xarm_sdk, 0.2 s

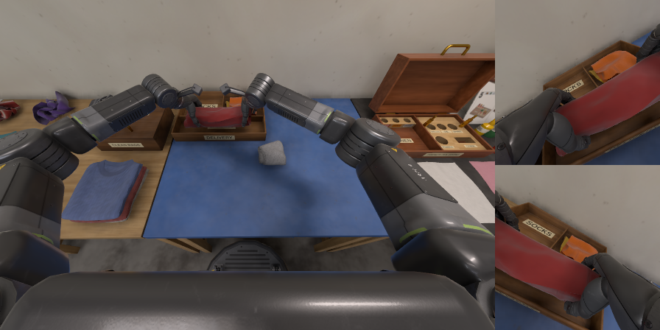R 631 16 83, 0 19 -98, 100 0 0, 57, tips 15 10 124, 21 82 125, 4 82 125, -13 79 122, -27 78 109. L 630 202 82, 0 -19 -98, -100 0 0, 58, tips 15 -11 125, 21 -84 126, 4 -84 125, -13 -78 122, -27 -80 109. Base. Head 0 54. Camera 85 1 554, 55 0 -84, 0 -100 0
right.set_servo_cartesian([630.6, 16.0, 83.1, 179.9, -11.0, 90.3])
right.set_gripper_position(504)
right.move_thumb(15.3, 9.8, 124.4)
right.move_index(21.0, 81.7, 125.1)
right.move_middle(3.5, 81.8, 125.1)
right.move_ring(-12.7, 79.4, 122.0)
right.move_little(-27.4, 77.7, 109.4)
left.set_servo_cartesian([629.9, 201.7, 81.9, -179.8, -11.1, -90.0])
left.set_gripper_position(510)
left.move_thumb(14.7, -11.3, 124.5)
left.move_index(20.8, -83.5, 125.8)
left.move_middle(3.5, -84.2, 125.3)
left.move_ring(-12.7, -77.8, 121.8)
left.move_little(-27.2, -79.6, 109.0)
base.move(0.0, 0.0, 0.0)
head.move(0.0, 54.5)

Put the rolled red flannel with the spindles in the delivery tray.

right.set_servo_cartesian([629.6, 16.9, 75.2, 179.9, -11.0, 90.4])
right.set_gripper_position(373)
right.move_thumb(15.9, 23.7, 123.4)
right.move_index(20.9, 74.9, 124.6)
right.move_middle(3.6, 78.0, 124.4)
right.move_ring(-12.8, 78.5, 121.7)
right.move_little(-27.5, 78.3, 109.5)
left.set_servo_cartesian([628.7, 200.6, 73.7, -179.8, -11.2, -90.0])
left.set_gripper_position(379)
left.move_thumb(15.9, -23.0, 123.6)
left.move_index(20.8, -78.0, 125.5)
left.move_middle(3.8, -78.6, 124.4)
left.move_ring(-12.7, -77.5, 121.8)
left.move_little(-27.2, -79.4, 109.0)
